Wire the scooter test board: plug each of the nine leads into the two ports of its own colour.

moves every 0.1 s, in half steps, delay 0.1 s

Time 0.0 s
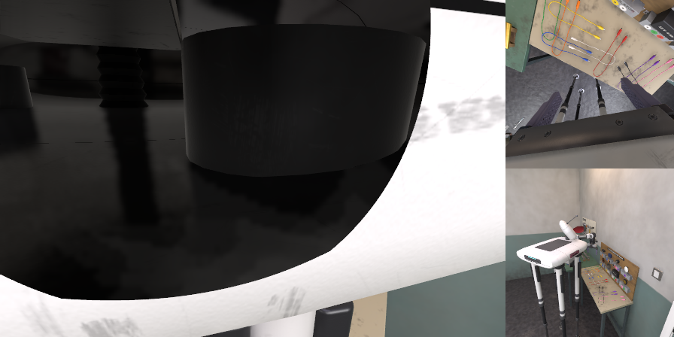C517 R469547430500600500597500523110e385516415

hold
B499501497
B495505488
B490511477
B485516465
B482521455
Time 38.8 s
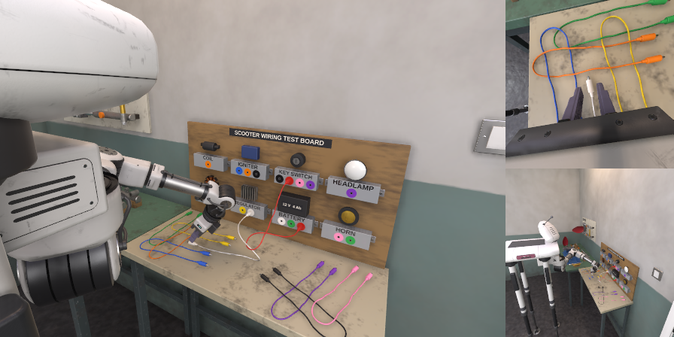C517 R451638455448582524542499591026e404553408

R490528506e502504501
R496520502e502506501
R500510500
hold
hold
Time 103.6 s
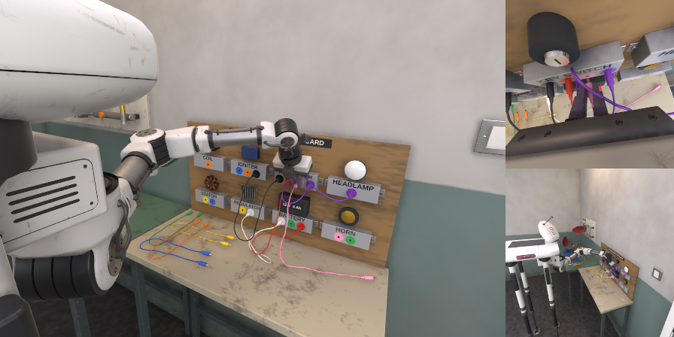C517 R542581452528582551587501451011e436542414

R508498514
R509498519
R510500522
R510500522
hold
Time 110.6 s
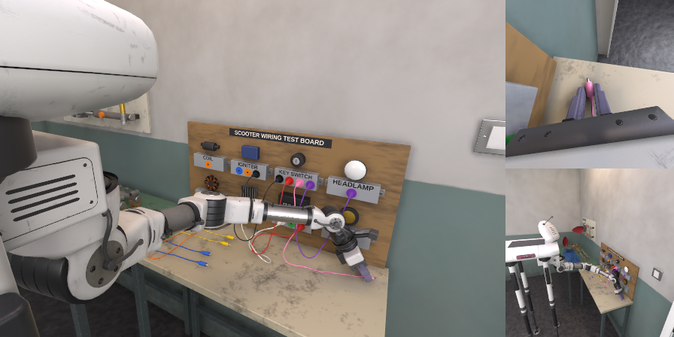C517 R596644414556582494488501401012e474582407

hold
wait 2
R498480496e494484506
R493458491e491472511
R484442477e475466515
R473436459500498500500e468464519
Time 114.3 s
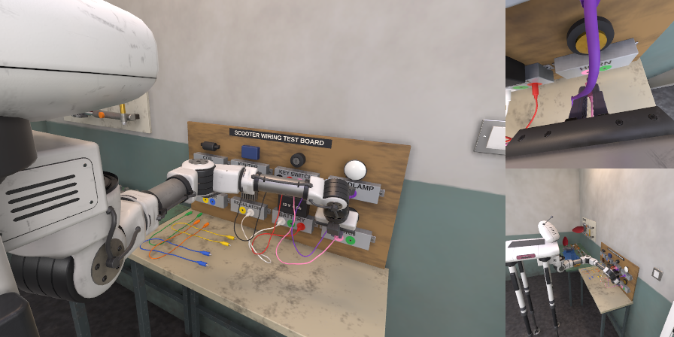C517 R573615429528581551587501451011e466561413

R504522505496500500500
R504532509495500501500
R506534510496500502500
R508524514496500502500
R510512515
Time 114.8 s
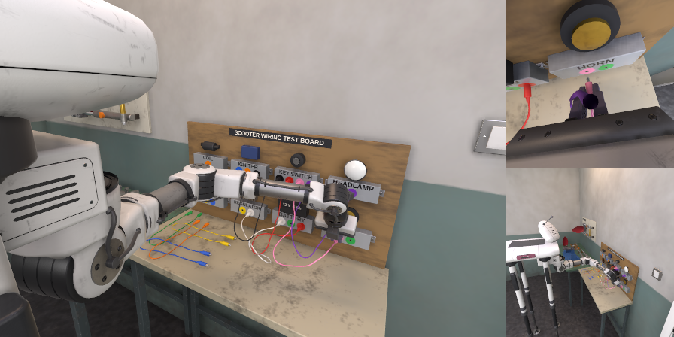C517 R574622430527583549587500451011e468565412

R507502516e508498498
R507500516e505494499
R510498515e511496497
R510498515e511498497
R511500520
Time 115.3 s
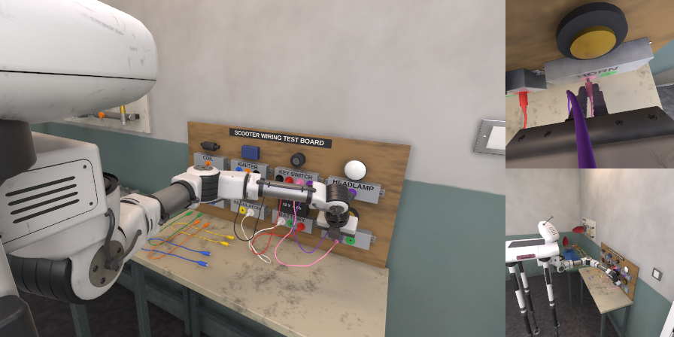C517 R576622434527584548587500451011e469565411

R513500521
R511500520
hold
R508498514505500496500
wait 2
R503500506502500497500
R499500497501500498500
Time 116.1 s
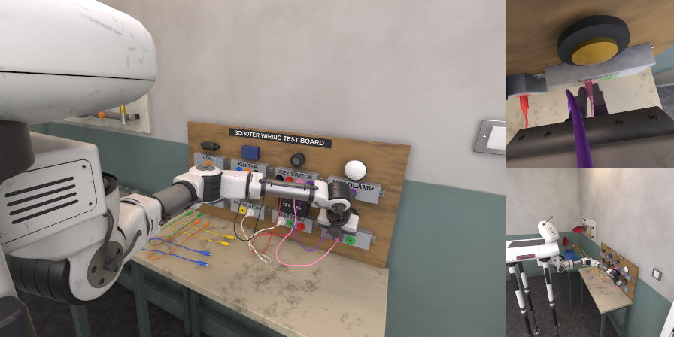C517 R577622435526584547587501451011e471565411

R498500496500500500500
hold
hold
R500498500500500500500
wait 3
R498498499500500500514
hold
hold
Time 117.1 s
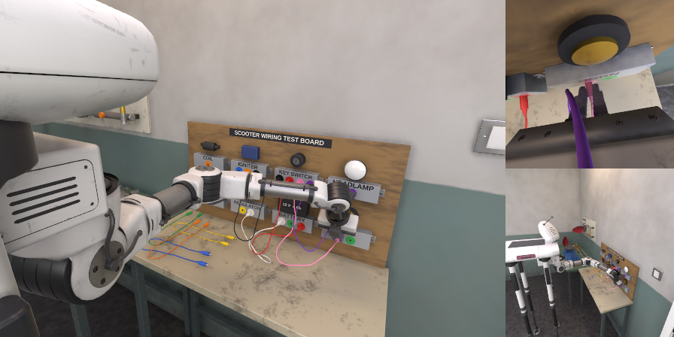C517 R577622435526584547587500451011e470565411

hold
hold
hold
R499496495501500498500
R491480483504500498500
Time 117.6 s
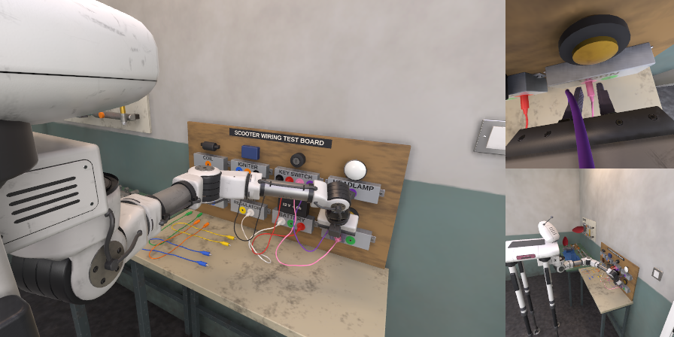C517 R576622435526584547587500451025e470565411

R486466473509500496500
R483464467514498492500
R481466466517498491500
R481466466518500492500e480480507
R478462459522500490500e478474506
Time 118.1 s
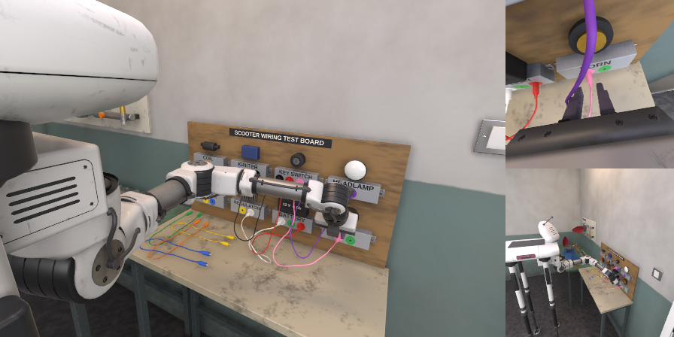C517 R572613427531576556588500452025e465562413

R468456440529500487500e481476505
R458452425526500487500e485474503
R457450424e487472502
R454458436500500500500e486474501
R449468461493500505500
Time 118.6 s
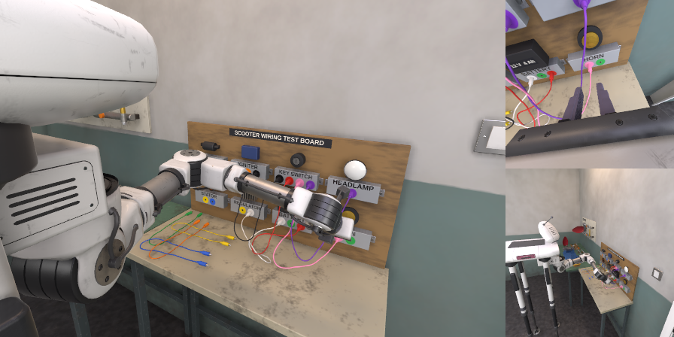C517 R562600409539562568587500451025e461555414

R437484489488500509500
R425498517481500512500
R419508536479502513500e403502508
R412512548477502512500e392504502
R409512553477502512500e389508495
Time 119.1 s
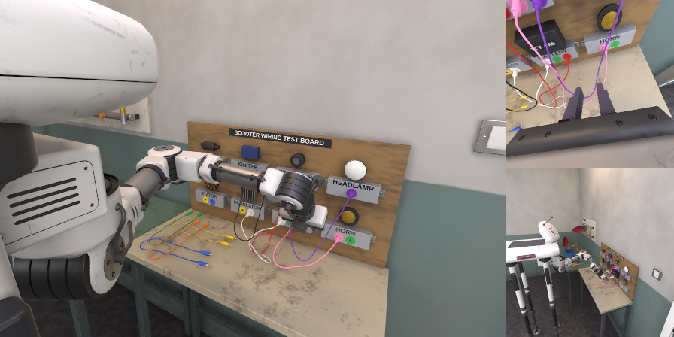C517 R543598412533574558587500450025e444553416

R408514555479502513500e395512489
R407514552485502510500e397508482
R407514552493500505500e394510475
R407512552497500501500e396514467
R407512552500502500500e400514460
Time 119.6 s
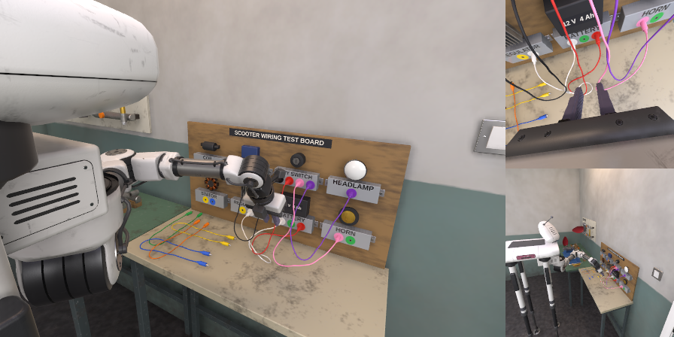C517 R515602428528584547586500449025e408556410

R407512552e403518455
R407512552e407516450
R407512552500502500500e416512446
R406512554e421514445
R406512554e430512445
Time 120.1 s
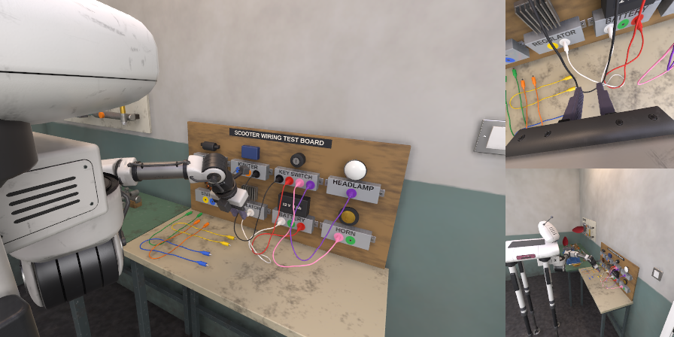C517 R493605441529584547585500447025e388560399

R407512552500502500500e437510445
R407510552e446512445
R407510552e455514450
R409510553503500499500e461512452
R411512557501502498500e469512461
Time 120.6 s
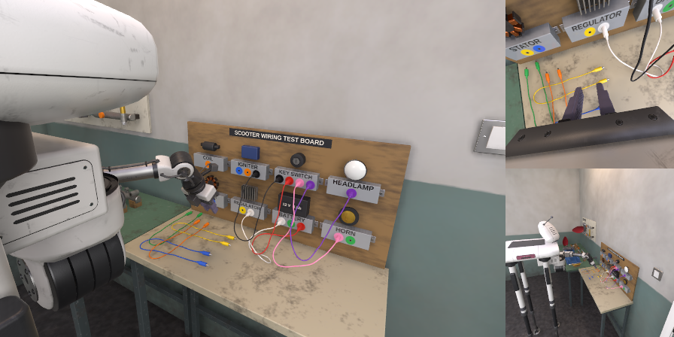C517 R467608455529583547584500447025e372563384

R416510564e478510471
R422510570e493514489
R428506579503502499500e502506501
R434510584e509508512
R440508587
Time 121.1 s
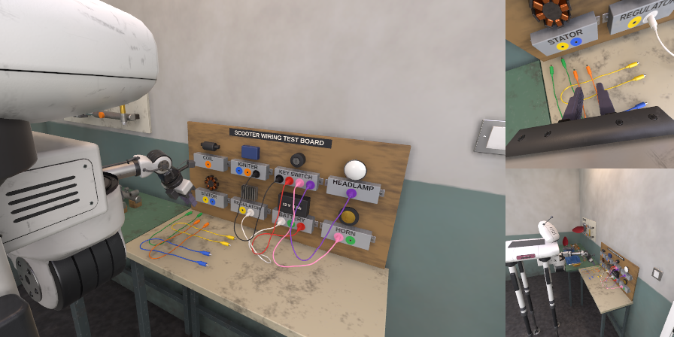C517 R444611477531583547583500445025e368567379

R442506587
R447510587503502499500
R455520580e533512538
R467536571e536514537
R479550564e538524534
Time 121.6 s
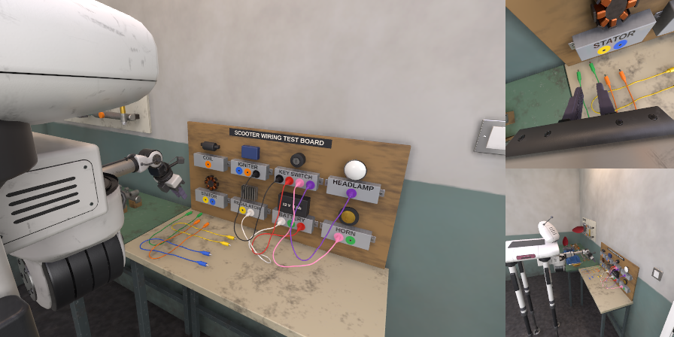C517 R431616498532583547583500444025e374570386

R489566554e541534533
R504576541501500498500e538536527
R512574530
R511556520502500501500
R507536511
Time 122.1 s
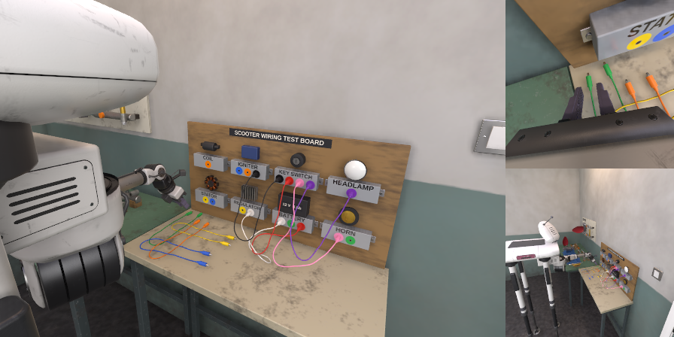C517 R431635510532582547582500443025e386580395

R504518505
R501508503
hold
R502500501
hold
hold
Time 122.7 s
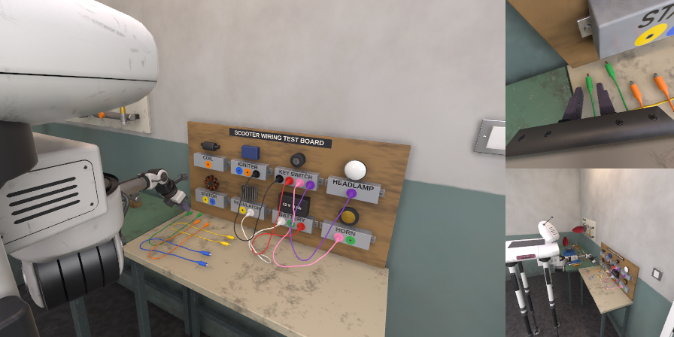C517 R431638510532582547582500443025e387581396

R505506507500502500500
R511512516500504500500
R511522516500504500500
R506528513500504500500
R503524506
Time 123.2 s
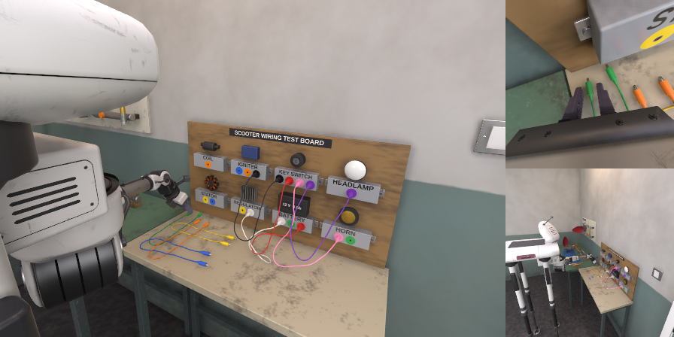C517 R433641513533582546581500441025e391582398

R502516504
hold
R500502500
R500500500500500500474
hold
hold
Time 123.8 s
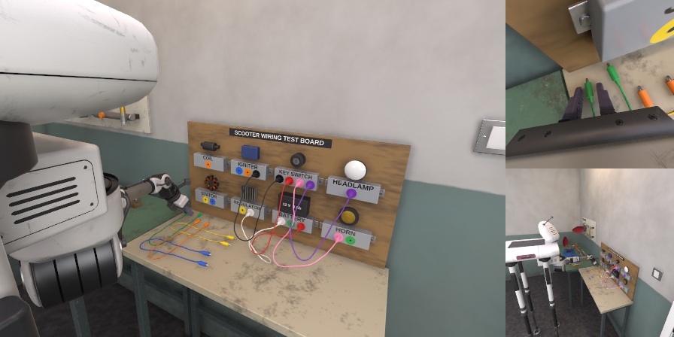C517 R434644514533582546580500440025e394584399

hold
hold
hold
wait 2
R490488485
R480472467e453484473
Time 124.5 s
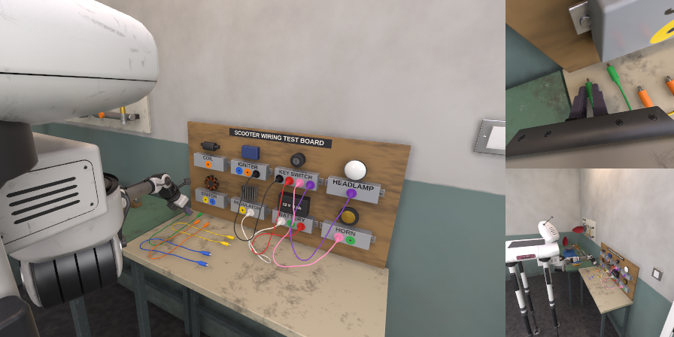C517 R434644514533582546580500440011e394584399

R468452449499500502500
R465438433
R470422425498498499500
R479410425e433458440
R490400429500498500500e444444449
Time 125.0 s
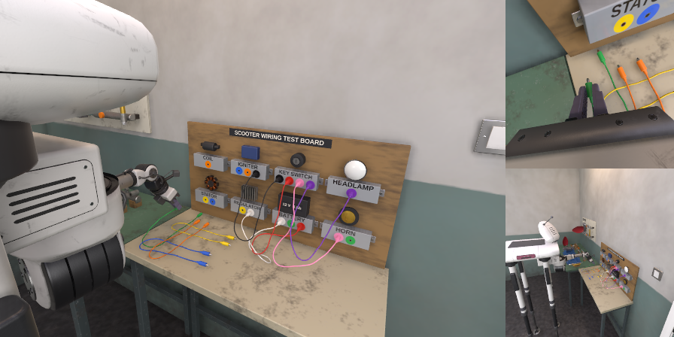C517 R425627498533582547582501442011e377579387

R498396432499496502500
R502396434
R501394436498498499500e469446458
R500392440498498499500
R503388444498498499500e481440466
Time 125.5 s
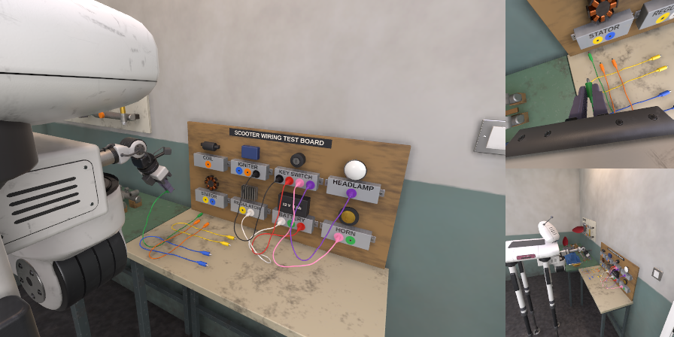C517 R424596479530582548584501445011e363561371

R503386451498496499500e487440471
R502382457501496498500e493442477
R501378466507498495500e494448475
R502380473514498492500e494464475
R499378481521496487500e491476472
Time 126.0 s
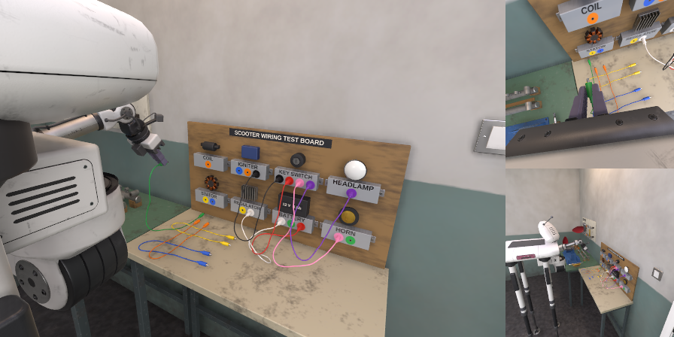C517 R424564468531579553586501448011e360547364

R498376487526496483500e489486471
R500374493530498480500e491494476
R499374497532498481500e494494483
R498374499532496481500e496492486
R498374499533496483500e500490493
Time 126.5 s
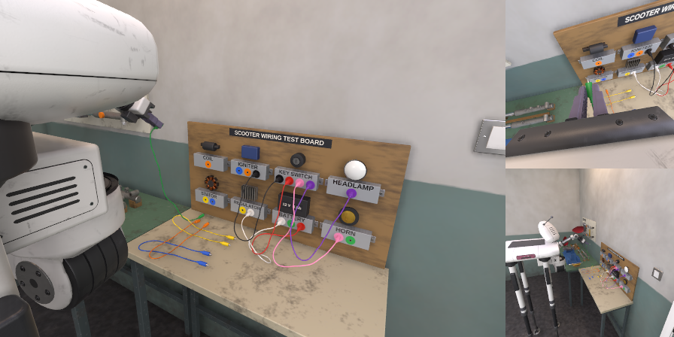C517 R423533467540558571587500451011e358544358

R500374500533498483500e501492498
R500374500532500481500e502494504
R498376499531500483500e505492507
R498376499532500484500e507488511
R499376497532500484500e507490511
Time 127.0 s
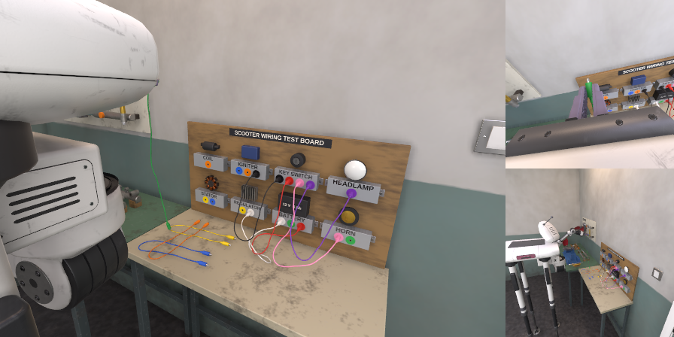C517 R422499466546528584588500452011e359541358

R499382497531500483500e510486515
R498404499524500486500e511484516
R498428499517500491500e511484513
R500462500509500493500
hold
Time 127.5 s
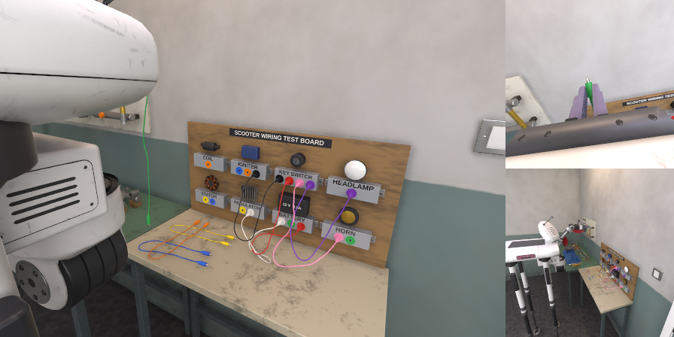C517 R422473466548504588588500452011e362537362

hold
hold
hold
hold
R499500502
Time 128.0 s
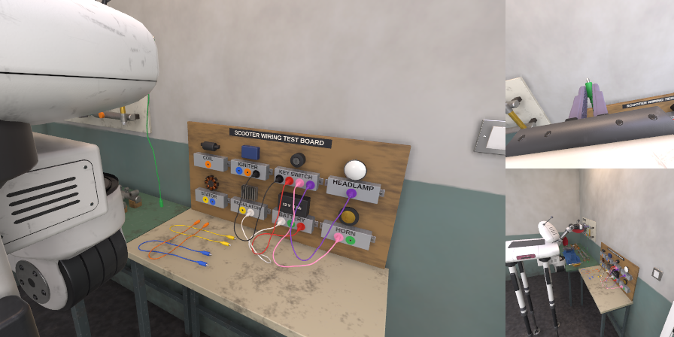C517 R422472466548503588588500452011e362537363

hold
hold
hold
hold
hold
